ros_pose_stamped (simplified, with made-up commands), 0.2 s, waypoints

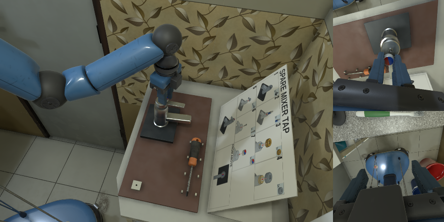R 454 -81 141, 0 0 -100, 0 -100 0, 94. L 514 443 173, 0 0 -100, 43 90 0, 20. Base. Camera 583 -70 786, -7 60 -80, 99 16 3
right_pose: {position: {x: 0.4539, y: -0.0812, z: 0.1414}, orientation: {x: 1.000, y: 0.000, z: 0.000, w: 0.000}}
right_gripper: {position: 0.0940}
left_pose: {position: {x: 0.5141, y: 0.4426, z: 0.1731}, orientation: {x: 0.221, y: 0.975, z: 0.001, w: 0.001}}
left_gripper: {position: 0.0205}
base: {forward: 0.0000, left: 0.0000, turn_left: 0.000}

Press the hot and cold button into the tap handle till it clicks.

right_pose: {position: {x: 0.4540, y: -0.0814, z: 0.1413}, orientation: {x: 1.000, y: 0.000, z: 0.000, w: 0.000}}
left_pose: {position: {x: 0.5139, y: 0.4436, z: 0.1707}, orientation: {x: 0.230, y: 0.973, z: 0.001, w: 0.001}}
left_gripper: {position: 0.0136}
